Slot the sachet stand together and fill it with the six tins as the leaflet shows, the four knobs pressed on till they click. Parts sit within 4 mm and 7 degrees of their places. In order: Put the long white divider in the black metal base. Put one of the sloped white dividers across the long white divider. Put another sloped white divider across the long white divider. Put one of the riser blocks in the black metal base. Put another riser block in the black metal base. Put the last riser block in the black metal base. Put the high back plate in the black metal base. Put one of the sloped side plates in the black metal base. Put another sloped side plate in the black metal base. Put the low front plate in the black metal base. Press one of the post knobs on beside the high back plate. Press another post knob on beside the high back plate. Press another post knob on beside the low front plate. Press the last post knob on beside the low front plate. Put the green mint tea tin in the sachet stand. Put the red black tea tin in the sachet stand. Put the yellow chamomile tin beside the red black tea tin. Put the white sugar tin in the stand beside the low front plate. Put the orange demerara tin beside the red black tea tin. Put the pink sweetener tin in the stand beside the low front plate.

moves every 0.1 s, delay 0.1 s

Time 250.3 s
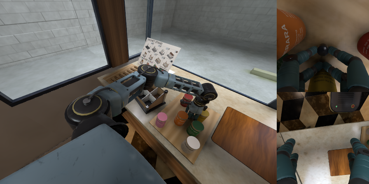C545 R607557203500600500443500582112t519434631i519566631m481566631r481434631e570515137 L583634328500600500537500593018t519517630i519483631m481494627r481506627e509563336 E555545

L499469500
L498449500
L494436500500503500500
L478433502500512500500
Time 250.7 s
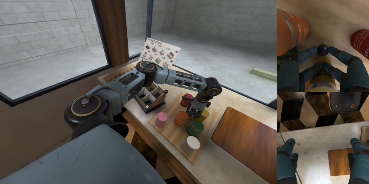C545 R607557203500600500443500582112t519434631i519566631m481566631r481434631e570515137 L583621328501600500537500593018t519517630i519483631m481494627r481505627e507558338 E555545

L459440504500524500500
L437462507500536501500
L423485509500545501500
L415502510499550502500
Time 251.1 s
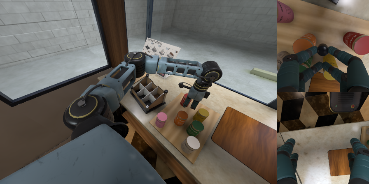C545 R607557203500600500443500582112t519434631i519566631m481566631r481434631e570516137 L566606330502600501567498575018t519517630i519483631m481494627r481505627e490552346 E555545

L413510509499552502500
L412513508499552502500
L413514508499551502500
L416514507499549502500
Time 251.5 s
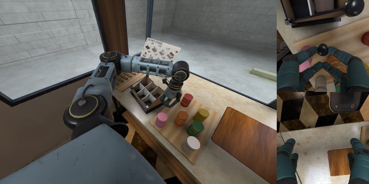C545 R607557203500600500443500582112t519434631i519566631m481566631r481434631e571515137 L538609333502600500597498525018t519517630i519483631m481494627r481505627e462554348 E555545

L423514506500546501500
L440515505500536501500
L458516503500525501500
L477512501499514502500
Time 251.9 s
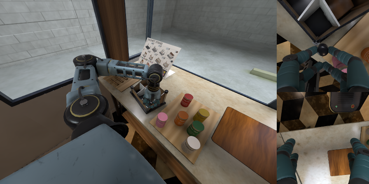C545 R607557203500600500443500582112t519434631i519566631m481566631r481434631e571515137 L517614336502600500598499481018t519517630i519483631m481494627r481505627e440555342 E555545

hold
L496502500500502501500
hold
hold
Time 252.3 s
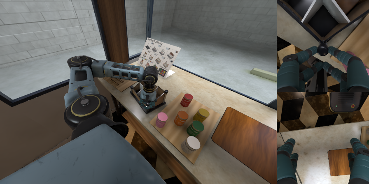C545 R607557203500600500443500582112t519434631i519566631m481566631r481434631e571515137 L514616336500600499597500475018t519517630i519483631m481494627r481505627e438555341 E555545

hold
hold
L500500499
hold
hold
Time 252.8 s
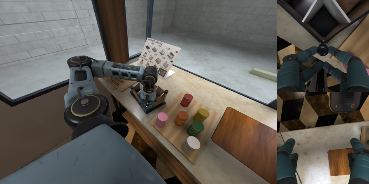C545 R607557203500600500443500582112t519434631i519566631m481566631r481434631e571515137 L514616336500600500597500476018t519517630i519483631m481494627r481505627e438555341 E555545

L500500499
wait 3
L500502499t500482492i500530485m500516491r500484491
L500506499t500478490i500534481m500520488r500480487
L500508499t500477490i500535480m500521487r500479487
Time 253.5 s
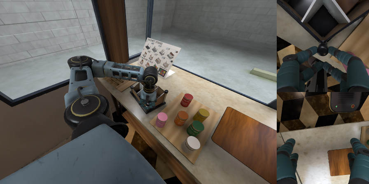C545 R607557203500600500443500582112t519434631i519566631m481566631r481434631e571515137 L514617336500600500597500476017t519517630i519483631m481494627r481505627e438555341 E555545

L499509499
L499510499
L499509499
L500506499
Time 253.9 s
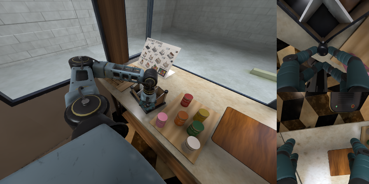C545 R607557203500600500443500582112t519434631i519566631m481566631r481434631e571515137 L514620335500600499597500476017t519516630i519483631m481494627r481505627e439555341 E555545

hold
L499501499
hold
hold
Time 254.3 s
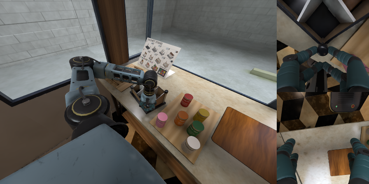C545 R607557203500600500443500582112t519434631i519566631m481566631r481434631e571515137 L514621335500600500597500476017t519516630i519483631m481494627r481505627e439555341 E555545

hold
L499502500
L499504500
L499507500
L499508499
L499509499
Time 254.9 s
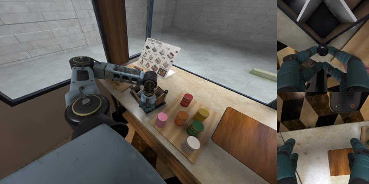C545 R607557203500600500443500582112t519434631i519566631m481566631r481434631e571515137 L514622336500600500597500475017t519516630i519483631m481494627r481505627e439556342 E555545

L500509500
L499508500
hold
L499507500
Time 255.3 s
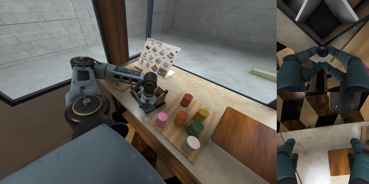C545 R607558203500600500443500582112t519434631i519566631m481566631r481434631e571515138 L515623336500600501597500476015t519516630i519484630m481494627r481505627e439556342 E555545

hold
hold
L499500500
L499495500
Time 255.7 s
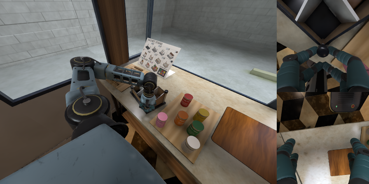C545 R607558203500600500443500582112t519434631i519566631m481566631r481434631e571515138 L515624336500600501597500476015t519516630i519484630m481494627r481505627e439556342 E555545

L499494500
hold
hold
hold
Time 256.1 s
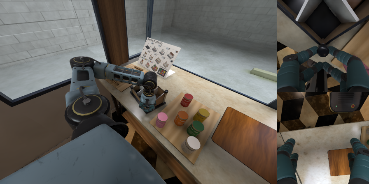C545 R607557203500600500443500582112t519434631i519566631m481566631r481434631e571515137 L514623335500600499597500476016t519516631i519484630m481494627r481505627e439556341 E555545

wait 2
L500497499t500488495i500518492m500511494r500489494
L500498499t500500499i500500499m500499500r500499500
Lt500502500i500498500m500498500r500502500
L500496500t500504500i500496500m500496500r500504500
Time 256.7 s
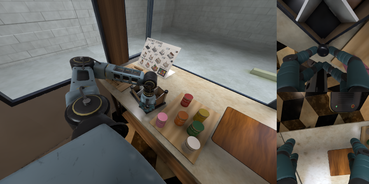C545 R607557203500600500443500582112t519434631i519566631m481566631r481434631e571515137 L514623335500600499597500476020t519518631i519482631m481492627r481506628e439556341 E555545

L500484499t500508500i500492500m500489501r500513501
L504471497500499500500t500509500i500491500m500487503r500515503
L520461489500494500500t500504500i500495500m500487503r500514503
Re500500501 L539459480500488500500m500491502r500509502e543493518
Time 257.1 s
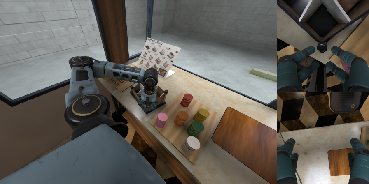C545 R607557203500600500443500582112t519434631i519566631m481566631r481434631e571515137 L517615334500600500597499477037t519527631i519474631m481481630r481519630e441555342 E555545

L557463471500482500500m500494501r500506501e567489522
L569469465500478500500
L575478461500475500500m500498501
L578486459500475500500
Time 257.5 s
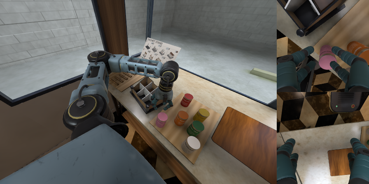C545 R607557203500600500443500582112t519434631i519566631m481566631r481434631e570515137 L538604324500600500600500500036t519526631i519474631m481475631r481525631e465551349 E555545

L579496458500474500500
L579505458500475499500
L575512460500476498500
L569516463500478498500
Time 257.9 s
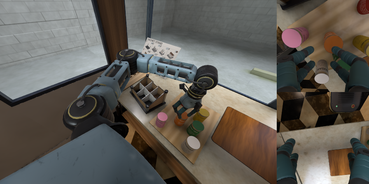C545 R607557203500600500443500582112t519434631i519566631m481566631r481434631e570515137 L564604311499600500596501529036t519526631i519474631m481475631r481525631e495550344 E555545

L551520472500483498500
L534522482501488498500
L516517491
L506510497
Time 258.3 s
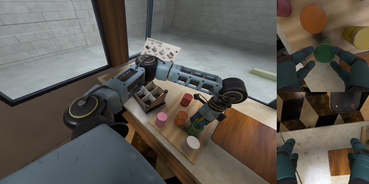C545 R607557203500600500443500582112t519434631i519566631m481566631r481434631e570515137 L578610303499600500590501544036t519526631i519474631m481475631r481525631e509553337 E555545

hold
hold
hold
hold
hold
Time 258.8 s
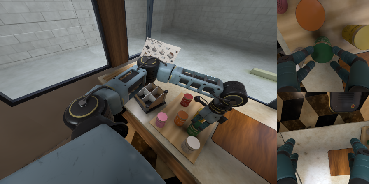C545 R607557203500600500443500582112t519434631i519566631m481566631r481434631e570515137 L579611303500600500589500545036t519526631i519474631m481475631r481525631e510554336 E555545

hold
L498499501
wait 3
L497511500499500500500t500506500i500494500m500493500r500507500
L497520500t500512500i500488500m500487500r500513500
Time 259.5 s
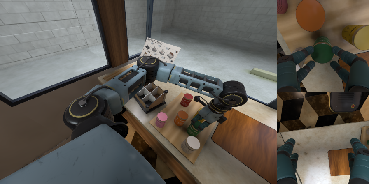C545 R607557203500600500443500582112t519434631i519566631m481566631r481434631e570515137 L579611303500600500589500545036t519526631i519474631m481474631r481525631e509554337 E555545

L497519500
hold
L498504500
hold
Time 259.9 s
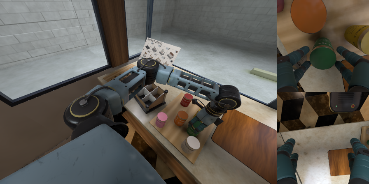C545 R607557203500600500443500582112t519434631i519566631m481566631r481434631e570515137 L578617303500600500589500545058t519537631i519463631m481463631r481537631e509556337 E555545

hold
hold
Lt500488500i500512500m500512500r500488500
hold
Lt500496500i500504500m500504500r500496500
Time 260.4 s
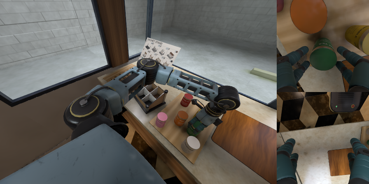C545 R607557203500600500443500582112t519434631i519566631m481566631r481434631e570515137 L578617303500600500589500545049t519532631i519467631m481467631r481533631e509556337 E555545

Lt500496499i500507499m500507499r500493499
Lt500492498i500514497m500514497r500486497
Lt500487496i500521494m500521494r500479494
Lt500488497
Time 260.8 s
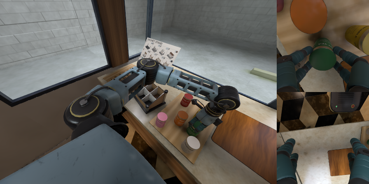C545 R607557203500600500443500582112t519434631i519566631m481566631r481434631e570515137 L578617303500600500589500545039t519527630i519472631m481472631r481528631e509556337 E555545

hold
Lr500481495
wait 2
L499486500e501491500
L499471501
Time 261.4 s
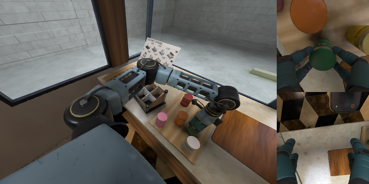C545 R607557203500600500443500582112t519434631i519566631m481566631r481434631e570515137 L578617303500600499589500545037t519526630i519473631m481472631r481528631e509556337 E555545

L498452502
L495439506
L486434518500499500500
L476437532
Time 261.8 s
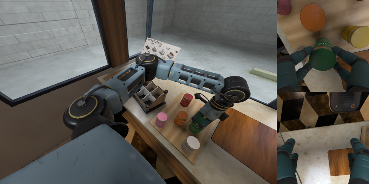C545 R607558203500600500443500582112t519434631i519566631m481566631r481434631e570515137 L577602305500600500589500545037t519526630i519473631m481472631r481528631e507548338 E555545

L465450548
L458463558500499501500
L454474564
L452480567500498501500
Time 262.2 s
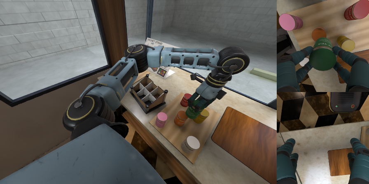C545 R607557203500600500443500582112t519434631i519566631m481566631r481434631e570515137 L567586320501600499589500546037t519526630i519473631m481472631r481528631e492544345 E555545

L451485568
L450488568
L450492569500499501500
L450496569501498501500e455503502
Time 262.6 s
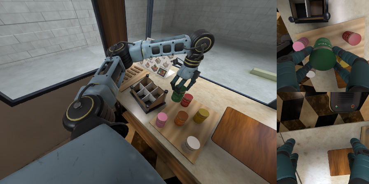C545 R607557203500600500443500582112t519434631i519566631m481566631r481434631e570515137 L551581342501600499588500547037t519526630i519473631m481472631r481528631e475545348 E555545

L450500569
L450504569501498500500
L450507568
L451509568
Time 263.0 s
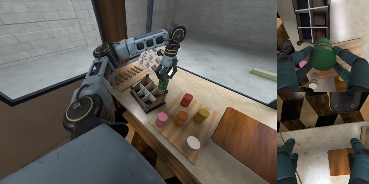C545 R607557203500600500443500582112t519434631i519566631m481566631r481434631e570515137 L535581366501600499587500549037t519526630i519473631m481472631r481528631e462547348 E555545

L453509564501498501500
L457510558
L467512545
L477514530
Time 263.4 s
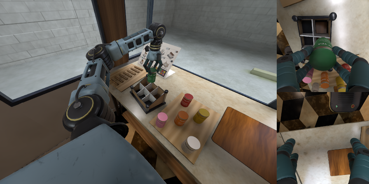C545 R607557203500600500443500582112t519434631i519566631m481566631r481434631e571515137 L521584386501600498587500550037t519526630i519473631m481472631r481528631e458548347 E555545

L486510517
L493506507
hold
hold
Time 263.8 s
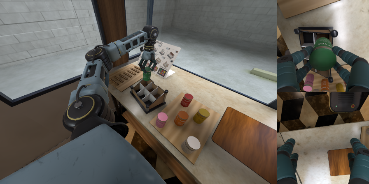C545 R607557203500600500443500582112t519434631i519566631m481566631r481434631e571515137 L516587392500600499586500550037t519526630i519473631m481472631r481528631e457549347 E555545

hold
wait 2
L500498498
hold
hold
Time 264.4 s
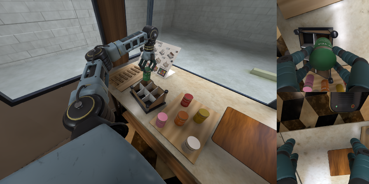C545 R607557203500600500443500582112t519434631i519566631m481566631r481434631e571515137 L516587392500600499586500550037t519526630i519473631m481472631r481528631e457549347 E555545

hold
L500512497499499499500
L499526496
L499538497
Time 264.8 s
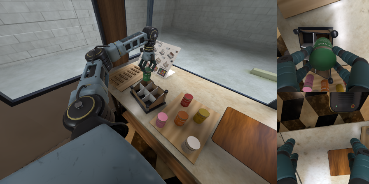C545 R607557203500600500443500582112t519434631i519566631m481566631r481434631e571515137 L517591392501600499586500551037t519526630i519473631m481472631r481528631e456550347 E555545

L499542498
L499541498
L499536498
L499523498
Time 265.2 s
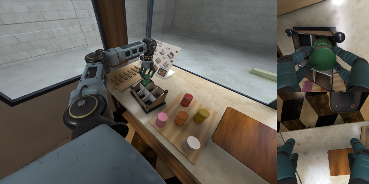C545 R607557203500600500443500582112t519434631i519566631m481566631r481434631e571515137 L517605392501600498586500551037t519526630i519473631m481472631r481528631e455553347 E555545

L499511499
hold
hold
hold
L499501499t499492498i501514496m501514496r501485496
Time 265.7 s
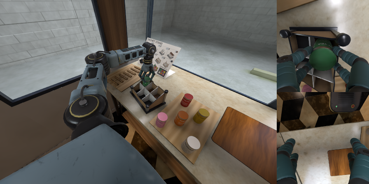C545 R607557203500600500443500582112t519434631i519566631m481566631r481434631e571515137 L516608392501600499586500551038t519527630i519473631m481472631r481528630e454554347 E555545

Lt500497500i500505499m500505499r500495499
Lt500501500i500499500m500499500r500501500
L499499500t500503500i500497500m500497500r500503500
L500488499t500504500i500496500m500496500r500504500
L503475498e505492500
L518466489e513490503
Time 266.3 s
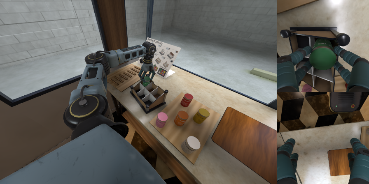C545 R607557203500600500443500582112t519434631i519566631m481566631r481434631e571515137 L517605391501600498586500551046t519531630i519469631m481468631r481532631e454553347 E555545

L536465480e524488504
L554473470500499500500t500501500i500499500m500499500
L565482464
L571491460501499500500t499502500
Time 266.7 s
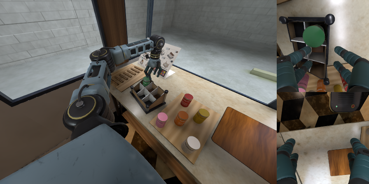C545 R607558203500600500443500582112t519434631i519566631m481566631r481434631e571515137 L532595384501600499585500552048t519532630i519468631m481468631r481533631e465550349 E555545

L573498459501499500500t499501501
L573505459
L572512459
L571518460
